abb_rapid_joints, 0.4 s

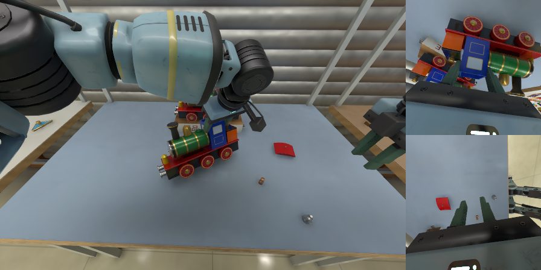R joints 152 69 -104 114 -75 98 -44, 446 -362 179, 0 1 -100, -100 3 0, 30. L joints 146 -1 -106 79 93 -87 -73, 570 -22 161, 35 21 -91, -51 86 1, 55. Torso joints 318. Base. Camera 225 3 443, 73 3 -69, 4 -100 0
T_ROB_R: MoveAbsJ [152.2,69.5,-103.9,113.8,-74.9,98.0,-44.4], vmax, fine, tool0;
T_ROB_R: g_MoveTo 30.4;
T_ROB_L: MoveAbsJ [146.2,-0.7,-106.2,79.3,93.0,-86.5,-72.6], vmax, fine, tool0;
T_ROB_L: g_MoveTo 54.7;
Set_torso [318.0];
Set_base [0.0,0.0,0.0];

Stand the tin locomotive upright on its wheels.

T_ROB_R: MoveAbsJ [152.2,69.5,-103.9,113.8,-74.9,98.0,-44.3], vmax, fine, tool0;
T_ROB_L: MoveAbsJ [151.0,-0.4,-112.1,95.6,79.9,-81.6,-66.5], vmax, fine, tool0;
T_ROB_L: g_MoveTo 45.4;
